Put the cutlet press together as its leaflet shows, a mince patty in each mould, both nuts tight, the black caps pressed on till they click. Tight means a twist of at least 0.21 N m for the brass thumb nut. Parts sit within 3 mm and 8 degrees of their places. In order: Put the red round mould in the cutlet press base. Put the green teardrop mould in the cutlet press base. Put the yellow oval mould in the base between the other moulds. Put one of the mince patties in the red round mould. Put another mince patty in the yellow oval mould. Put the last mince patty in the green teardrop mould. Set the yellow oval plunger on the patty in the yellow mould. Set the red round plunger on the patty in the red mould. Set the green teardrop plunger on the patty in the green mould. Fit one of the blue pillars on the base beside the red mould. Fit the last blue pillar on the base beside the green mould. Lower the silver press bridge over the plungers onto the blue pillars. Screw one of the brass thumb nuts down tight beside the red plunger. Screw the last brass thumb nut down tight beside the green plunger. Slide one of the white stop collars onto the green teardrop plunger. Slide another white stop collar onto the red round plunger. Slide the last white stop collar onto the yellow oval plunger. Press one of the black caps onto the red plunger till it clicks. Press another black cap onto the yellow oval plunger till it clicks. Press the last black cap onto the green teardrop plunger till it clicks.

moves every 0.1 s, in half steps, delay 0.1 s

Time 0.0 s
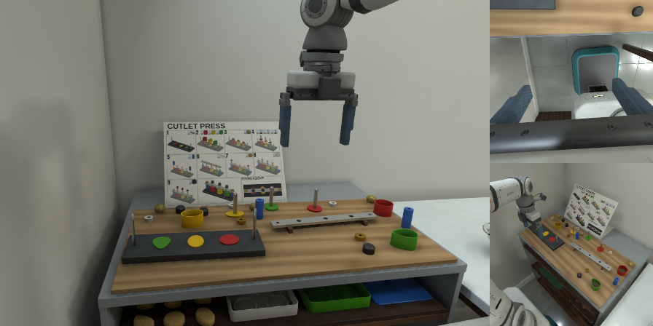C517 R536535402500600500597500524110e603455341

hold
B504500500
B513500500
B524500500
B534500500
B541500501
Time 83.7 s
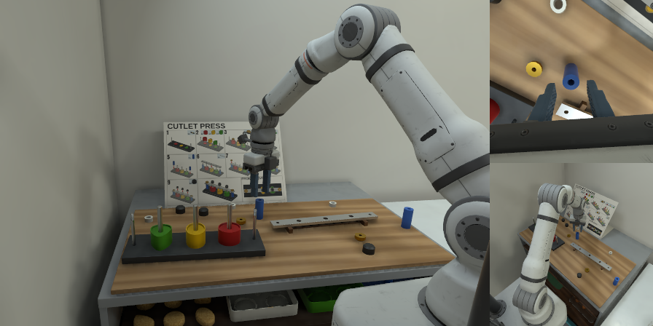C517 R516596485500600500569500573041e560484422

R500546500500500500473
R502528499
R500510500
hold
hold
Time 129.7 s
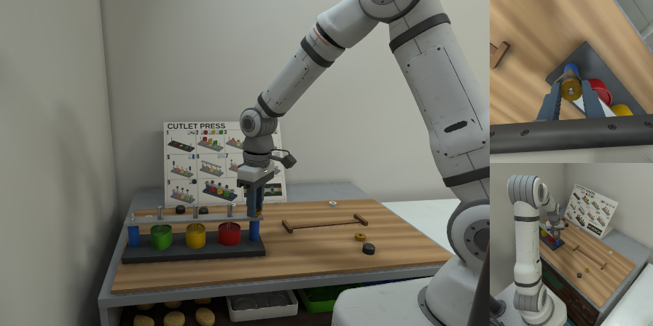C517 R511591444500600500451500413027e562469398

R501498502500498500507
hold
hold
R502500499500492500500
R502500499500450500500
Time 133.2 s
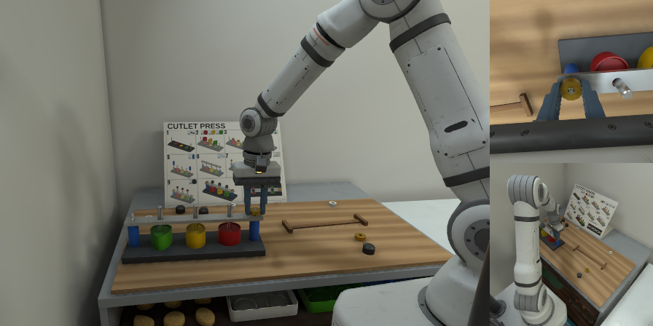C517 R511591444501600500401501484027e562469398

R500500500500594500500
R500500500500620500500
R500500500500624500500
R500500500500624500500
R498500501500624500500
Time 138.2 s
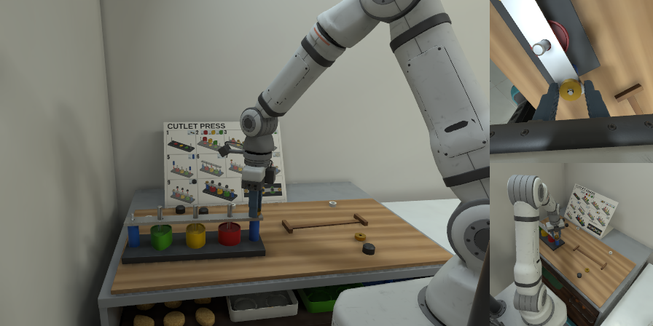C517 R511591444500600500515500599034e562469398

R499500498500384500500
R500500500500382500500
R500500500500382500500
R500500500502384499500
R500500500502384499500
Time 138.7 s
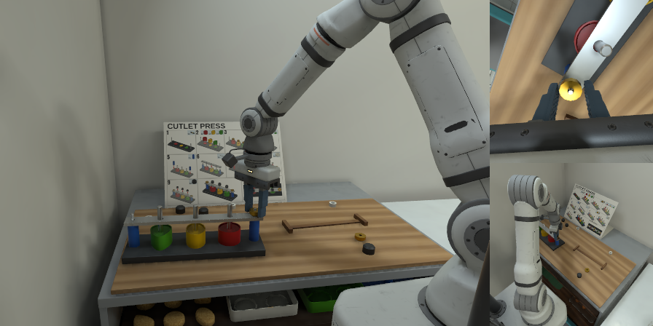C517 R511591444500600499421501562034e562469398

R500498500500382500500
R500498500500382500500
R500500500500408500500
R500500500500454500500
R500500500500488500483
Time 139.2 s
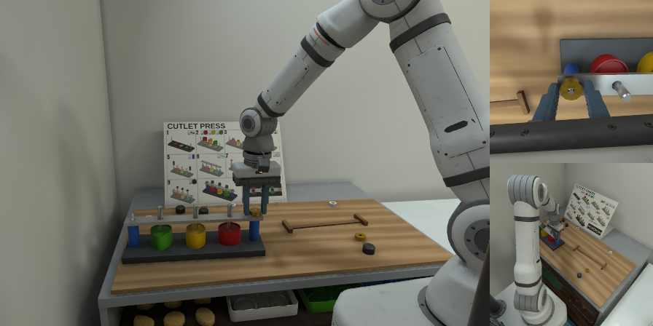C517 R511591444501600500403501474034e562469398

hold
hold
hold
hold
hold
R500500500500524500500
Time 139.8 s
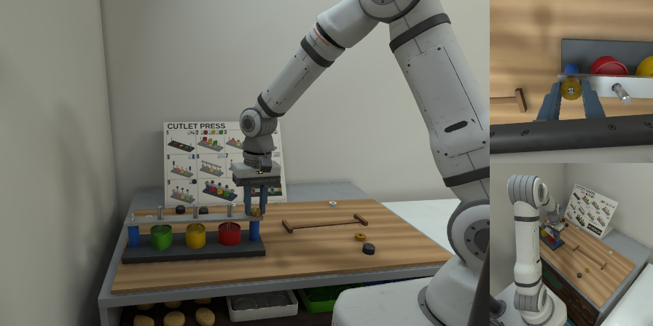C517 R511591444501600500404501473027e562469398

R500500500500568500500
R500500500500602500500
R500500500500614500500
R500500500500616500500
R500500500500616500500
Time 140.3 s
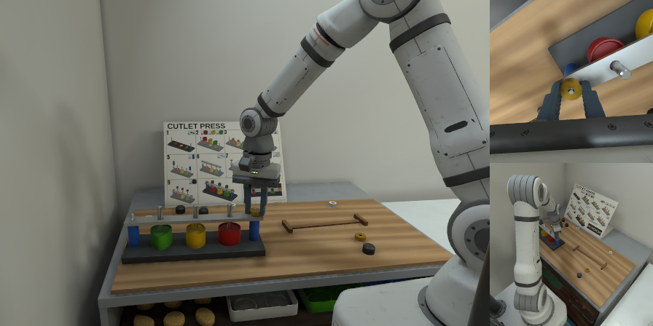C517 R511591444501600500406501534027e562469398

R500498500500616500500
R498498501500616500500
R498498501500616500500
R498498501501616502500
R498498501501616502500
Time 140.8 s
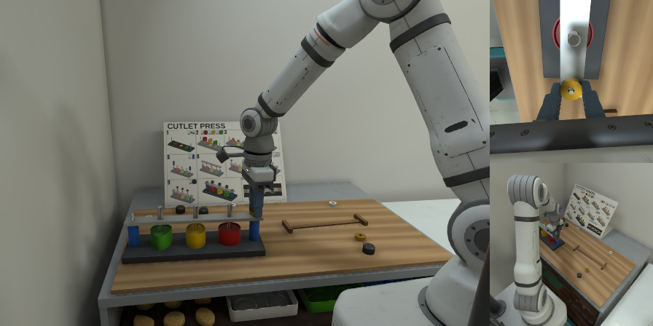C517 R511591444501600499482501598027e562469398

R498498501500616500500
R497498502500616500500
R498498504500614500500
R498498504500614500500
R498498504502616499500
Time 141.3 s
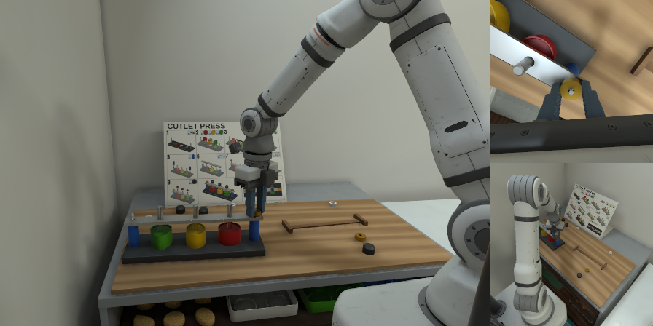C517 R511591443501600499576500565027e562469398

R498498504503592500500
R500498503503546500500
hold
R501498504500502500500
hold
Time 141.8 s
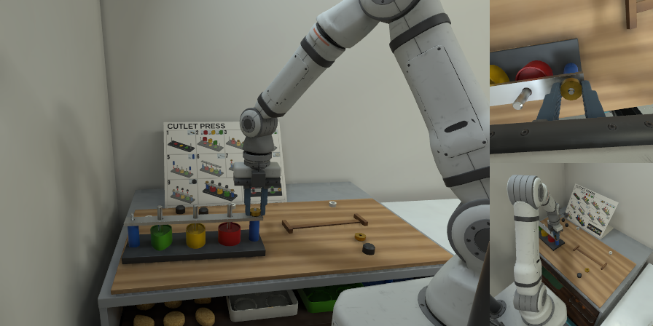C517 R511591443501600499600499509027e562469398

hold
R501498504501534502500
R501498504501568502500
R501498504502582499500
R501498504502584499500
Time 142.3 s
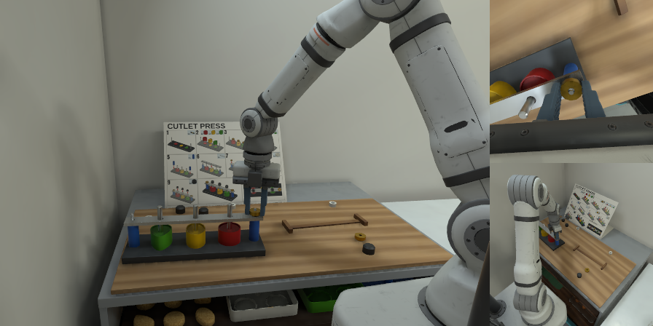C517 R511591444500600499596499472028e562469398

R501498502500586500500
R500498500500582500500
R499498498500554500500
hold
hold
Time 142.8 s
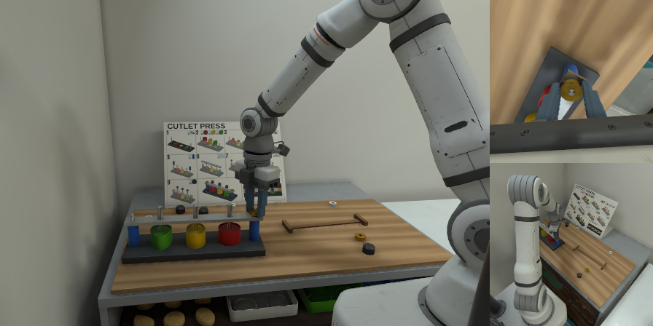C517 R511591444501600499568499427029e562469398

hold
R498498501500500500513
hold
R500500500
hold
R502490499
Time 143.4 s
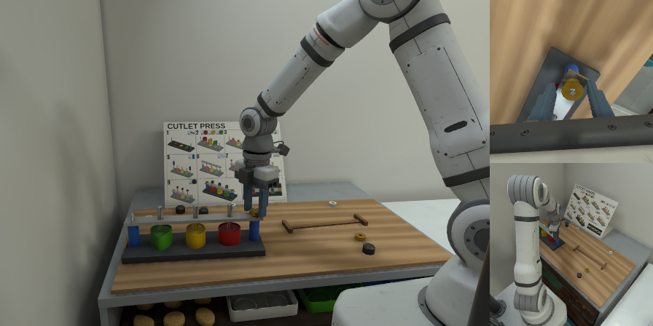C517 R511591444501600500568499426041e562469398

R502468499
R517454502500486500500
R542452505500462500500
R566466509500442500504
R581488513500428500500
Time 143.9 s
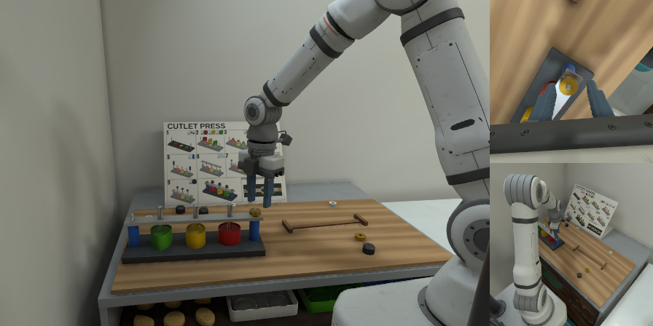C517 R515583444501600500576499435041e568465394

R587506513500422500500
R590516514500422500500
R590518514502422499500
R588520512502420499500
R588524512500420497500
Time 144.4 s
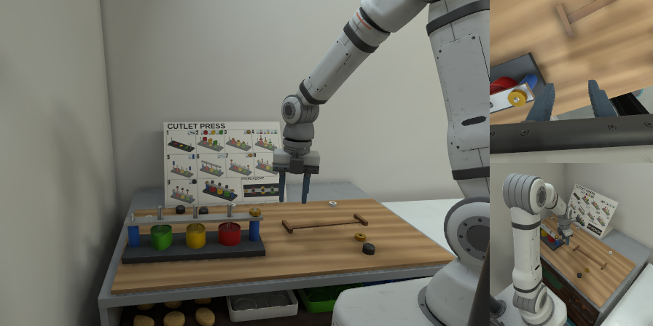C517 R537584448500600500600500497045e578462392

R588526512500422497500
R588528515499422498500
R588528515500420500500
R588530515502420499500
R588532512502420499500
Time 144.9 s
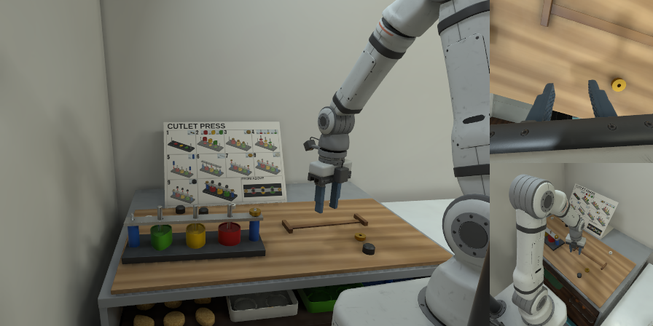C517 R560591452500600499577501564045e585461396

R585534512502422499500
R581534513500428497500
R567534511500440497500
R546532507502456499500
R527526505500474500500
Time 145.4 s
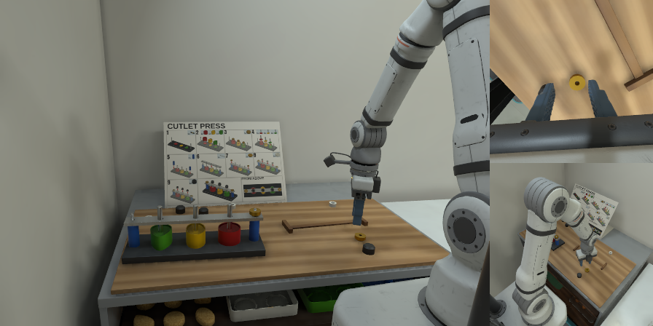C517 R581599455500600499523501597045e592463403

R512512503
hold
hold
hold
R498522501
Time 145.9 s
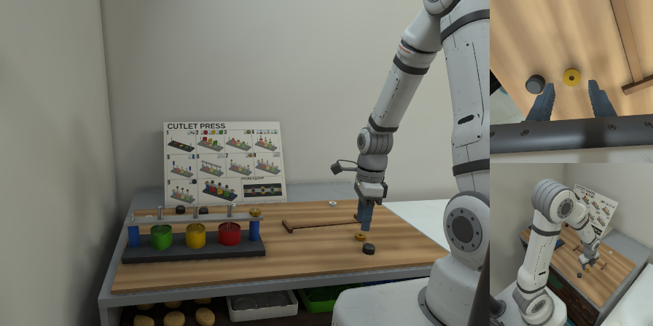C517 R585603455500600499511501599045e593465406

R497544500
R498552501
R498544501502498499472
R500526500
R500510500
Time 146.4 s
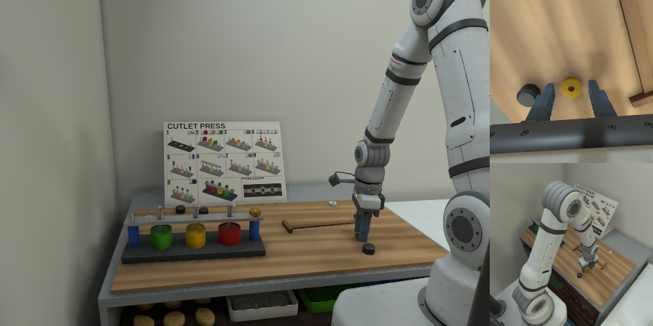C517 R584612455500600500511500599045e591469415

R500502500
R500500500
hold
hold
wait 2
R499478498
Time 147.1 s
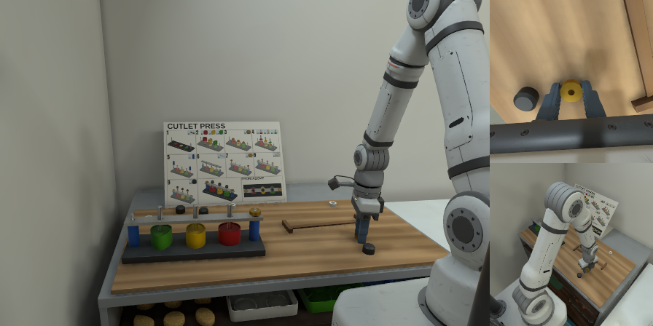C517 R584613455500600500510500599028e591470416

R494454499
R473428495500490500500
R447416491500480500500
R413422487500468500500
R390438482498460501500
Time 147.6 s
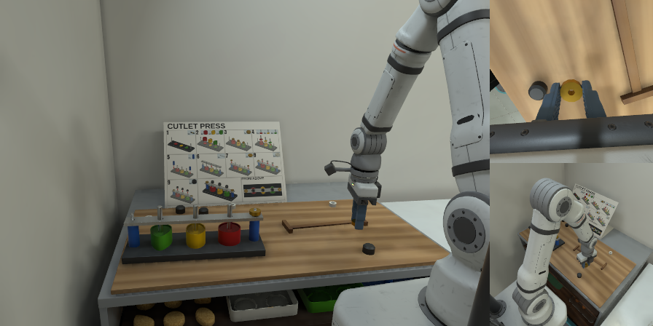C517 R579600455501600500504500600028e590464403

R376452481498454501500
R370460480498452501500
R369466478498450501500
R367470480498450501500
R367472480498450501500
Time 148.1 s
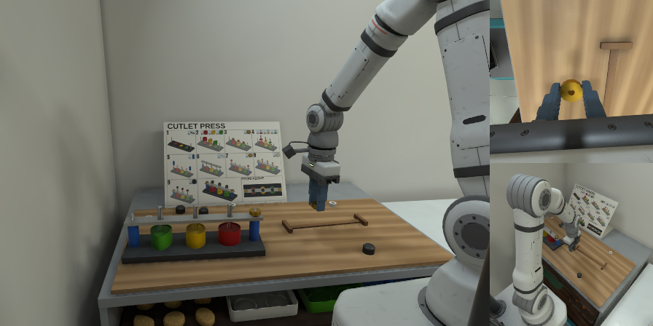C517 R548587449501600500464500593028e581461394

R367474480498450501500
R367478480500450503500
R366480481500450503500
R364480479498450501500
R364480479500450500500
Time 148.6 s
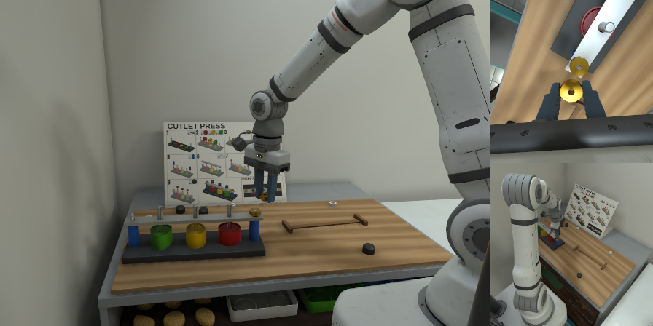C517 R513581444501600500427501568028e568465393

R366482481500450500500
R366484481500450503500
R366486481500450503500
R364486479498450501500
R364486479500450500500
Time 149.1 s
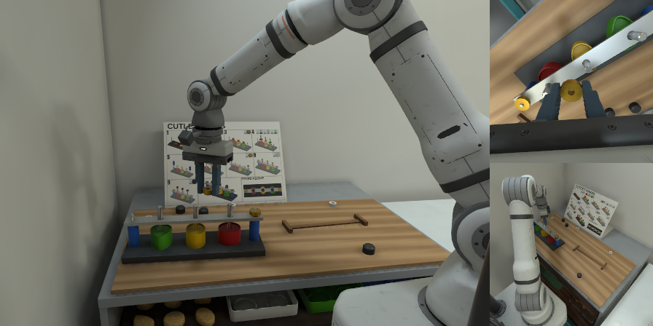C517 R478576439501600500404501529028e549474395

R366488481498452501500
R371492482500454503500
R382496483500456503500
R410504486501466502500
R443510492500478500500
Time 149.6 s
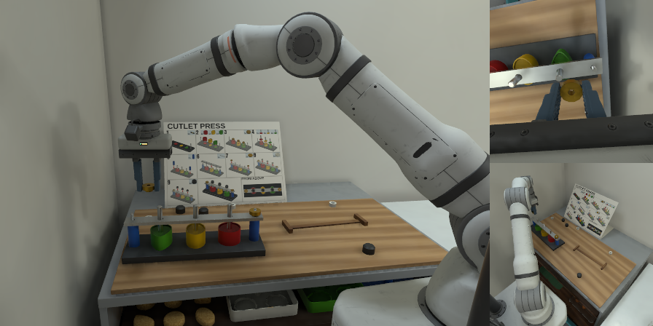C517 R444573433501600500401501486028e527494396

R473508498
R490504500
hold
hold
R501518502
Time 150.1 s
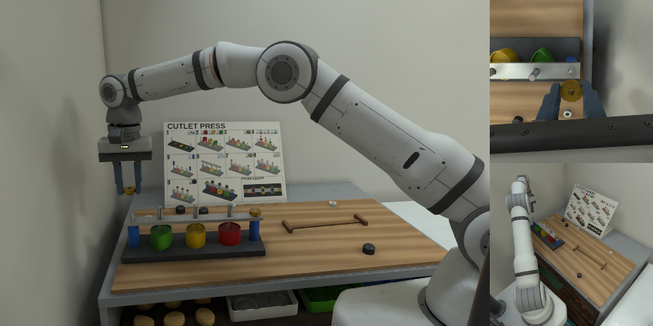C517 R436575432501600500403501477028e521502396

R501540502498498501500
R500554503
R500550503
R501538502
R503526500501500502500
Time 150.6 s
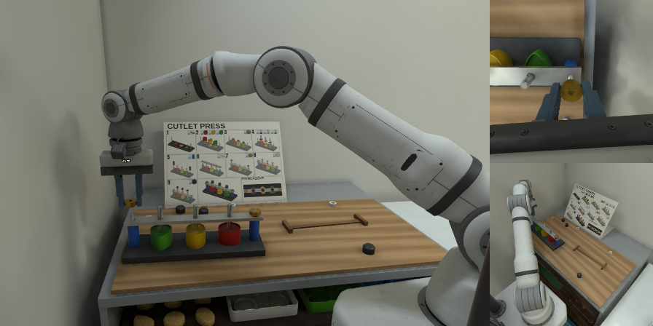C517 R436585433501600499403500476028e520504397

R501522502
R500522500
R500518500
hold
hold
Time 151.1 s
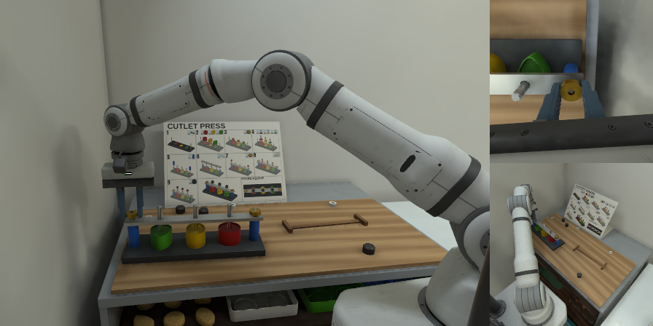C517 R437591432500600500403500476027e519505398

R500498503500546500500
R500498503500590500500
R500498503500612500500
R500498503500612500500
R500498503500614500500
